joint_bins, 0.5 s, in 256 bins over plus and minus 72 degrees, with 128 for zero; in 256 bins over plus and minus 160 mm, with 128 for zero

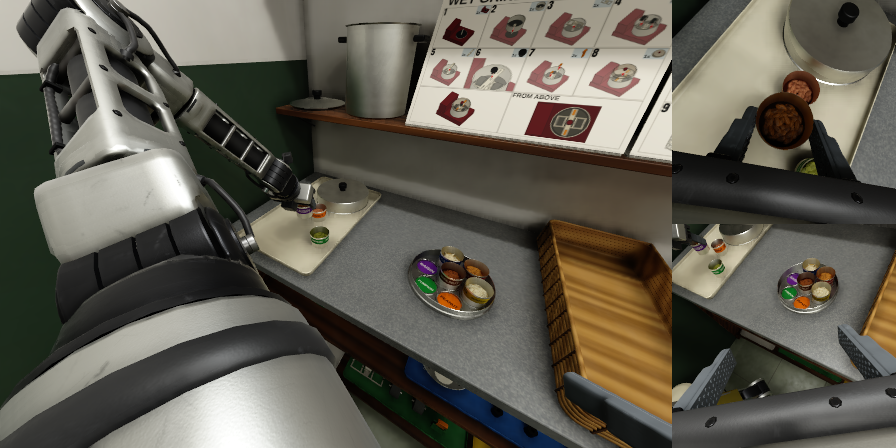R joints 54 31 -36 142 -111 89 25, 331 -16 273, 34 68 -65, 89 -45 -1, 110. L joints 8 121 -57 114 -148 24 108, 323 610 107, 47 44 -76, 68 -73 0, 56. Torso joints 395. Base. Camera 88 72 481, 44 66 -62, 83 -55 0

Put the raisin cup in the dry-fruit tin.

128 128 128 128 128 128 128 255 129 120 141 136 133 126 95 115 128 128 128 128
